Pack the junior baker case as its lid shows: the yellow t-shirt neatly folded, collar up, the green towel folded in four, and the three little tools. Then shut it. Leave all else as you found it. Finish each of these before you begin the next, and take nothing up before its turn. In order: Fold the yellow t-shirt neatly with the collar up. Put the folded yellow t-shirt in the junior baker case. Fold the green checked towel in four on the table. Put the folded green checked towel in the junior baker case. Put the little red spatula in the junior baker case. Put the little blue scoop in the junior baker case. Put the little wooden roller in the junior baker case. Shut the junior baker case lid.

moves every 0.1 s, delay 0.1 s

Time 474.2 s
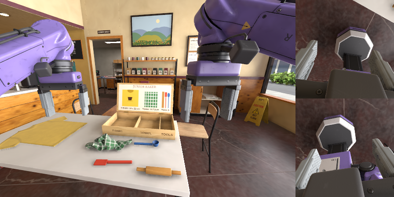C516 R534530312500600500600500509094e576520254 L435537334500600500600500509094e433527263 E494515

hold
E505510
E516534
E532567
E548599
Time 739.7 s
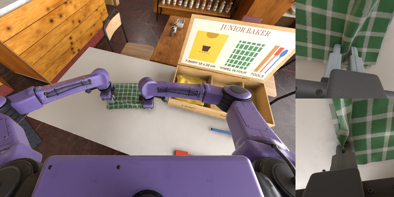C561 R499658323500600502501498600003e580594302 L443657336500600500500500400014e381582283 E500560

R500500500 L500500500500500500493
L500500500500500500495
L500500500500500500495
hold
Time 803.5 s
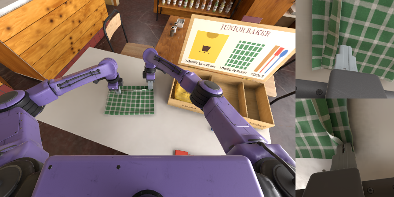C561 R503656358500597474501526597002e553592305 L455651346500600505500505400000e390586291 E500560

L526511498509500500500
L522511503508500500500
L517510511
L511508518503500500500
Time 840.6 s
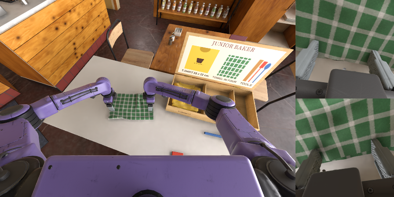C561 R502680342500600500501500600090e572606298 L437680342500600500505500400090e386596283 E500560

L499501500500495500500
L499501501500495500500
L499501501
L499501501500498500500
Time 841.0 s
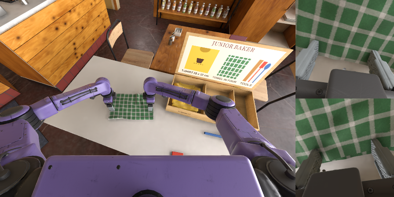C561 R503680342500600500501500600090e572606298 L437680342500600500511500401090e386596282 E500560

hold
hold
hold
R502500500e502503498 L501498500
R502496500 L501495500
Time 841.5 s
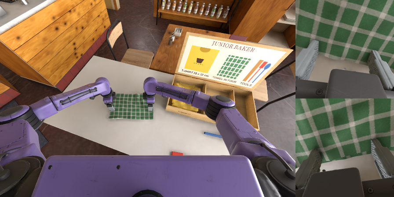C561 R503680342500600500501500600090e572606298 L437680342500600500512500401090e385596282 E500560

R502491500500501500500 L501490501
R501486500500502500500 L502486501500499500500
R500482499500503500500 L503483501500498500500
R499480499500503500500 L503482500
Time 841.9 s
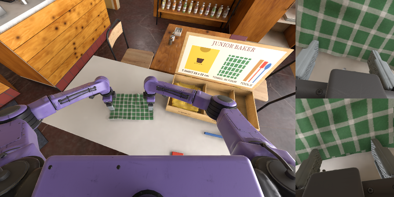C561 R503677341500600500502500600090e573605298 L437676342500600500513500401090e384594282 E500560

R498481499500503500500e503494502 L502481501500498500500
R499482499500503500500 L502482501500498500500
R499486498500503500500 L502485502500498500500
R499489499500503500500 L502488502
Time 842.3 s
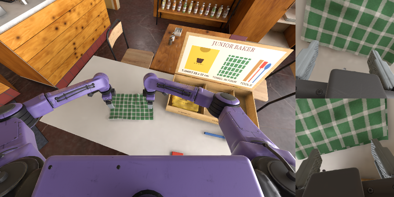C561 R503670341500600500506500600090e575603299 L438670342500600500515500401090e384591282 E500560

R499494499 Le500501500
hold
hold
hold
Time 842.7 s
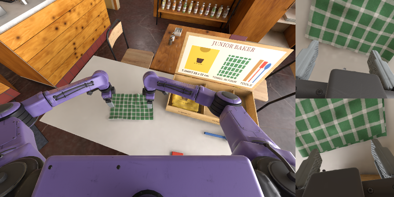C561 R502668340500600500508500600090e575602300 L438667343500600500516500401090e384591282 E500560

R499499497500503500468 L503499502500496500470
R497499493500507500500 L505499505500493500500
R495499489500512500500 L509499508500489500500
R494500486500516500500e500502499 L511499510500486500500
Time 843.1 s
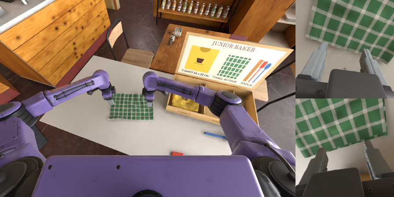C561 R502668339500600500513500599058e575601300 L439667344500600500521500402060e385591284 E500560

R492500484500519500500e499502499 L513499512500483500500
R491500483500521500500e498502499 L515499513500482500500
R489499483500521500500e496500501 L516499512500481500500
R488499483499521500500e495501501 L516499512500481500500
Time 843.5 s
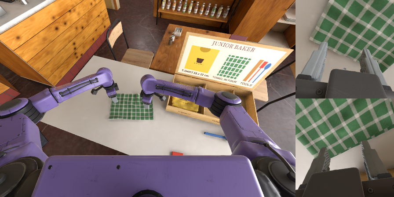C561 R499668334500600500537500593058e575602300 L444667348500600500541500409060e390592288 E500560

R487499484499522500500e494501501 L515500511500481500500
R487500485500522500500e493501501 L515500510500481500500
R487500486500522500500e492500501 L515500509500481500500
R487500487500521500500e492500501 L516500508501481500500
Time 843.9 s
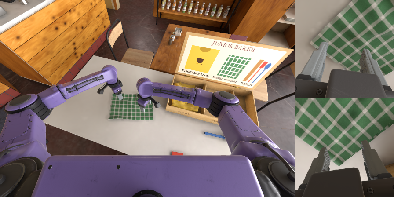C561 R494667328500600500560500580058e572602300 L450667352500600500562500421060e395592292 E500560

R486500487500521501500e490500502 L516500507501480500500
R484500488501522501500e490500502 L517500506500480500500
R480501488502522501500e485501502 L518501506500479500500
R477502489502522501500e482502501 L519502505500479500500
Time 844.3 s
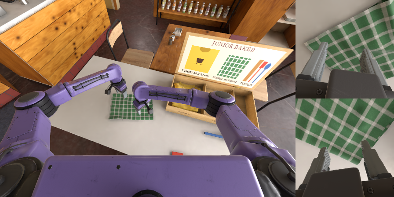C561 R489667323500600501580500561058e568602301 L456667354500600500579500439060e400593296 E500560

R474504490502521501500e478503500 L520503505500479500500
R473505491502521501500e476503500 L520504504500479500500
R473506492502521501500e475504499 L520506503501479500500
R474507494502522501500e476504498 L518508502501479500500
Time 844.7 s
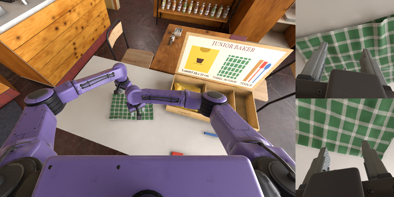C561 R479669320499600503593499537058e560603301 L463669356500600500593500462060e406593299 E500560

R477508495502522501500e478504497 L516509502500479500500
R481509495502521501500e481504496 L513510502500480500500
R487511497502519501500e486505496 L509511501500482500500
R492512498501516501500e491505496 L505512500501484500500
